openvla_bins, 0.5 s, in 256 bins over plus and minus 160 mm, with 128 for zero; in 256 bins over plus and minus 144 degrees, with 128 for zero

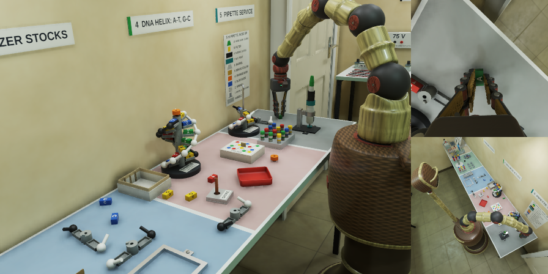R 383 -125 1899, 5 94 35, 99 -9 11, 18. Base. Camera 603, -5 -93 -35

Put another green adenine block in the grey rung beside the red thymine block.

127 122 125 128 128 128 23 128 128 128
